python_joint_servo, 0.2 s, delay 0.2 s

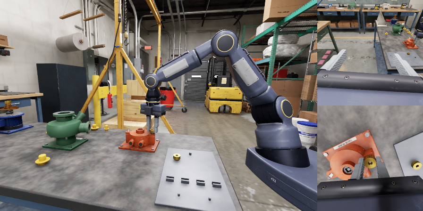R joints -6 38 -42 78 8 62 107, 505 -415 916, 0 0 -100, -67 74 0, 27. L joints 40 -38 -16 124 56 79 75, 274 298 1201, 84 -48 -24, -51 -86 -7, 110. Torso joints 479. Base. Camera 682 234 1145, -30 -94 -17, -95 30 2
right.servo_j([-0.097, 0.667, -0.734, 1.361, 0.133, 1.085, 1.867])
right.gripper.move(0.027)
left.servo_j([0.701, -0.671, -0.281, 2.166, 0.975, 1.387, 1.305])
left.gripper.move(0.110)
torso.move(0.479)
base.move(0.000, 0.000, 0.000)

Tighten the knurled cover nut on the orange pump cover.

right.servo_j([-0.168, 0.715, -0.874, 1.358, 0.252, 1.102, 2.400])
right.gripper.move(0.042)
